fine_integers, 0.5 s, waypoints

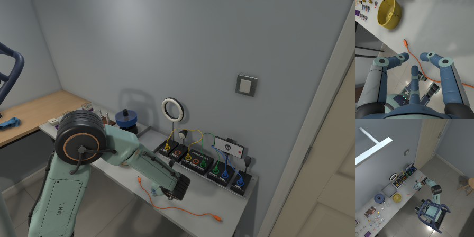R 376 -30 101, 29 67 -69, -2 -71 -70, 28, tips 0 -23 147, 19 11 147, -19 11 147. Base. Camera -42 -449 818, 68 49 -54, 58 -82 -1
37647,-2983,10150,-23468,1682,-3347,2801,0,-2275,14670,1869,1077,14668,-1866,1105,14678,0,0,0

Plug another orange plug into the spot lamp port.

36460,3152,8329,-22062,3944,-1994,2859,0,-2284,14727,1914,1112,14686,-1919,1129,14696,3,16,0
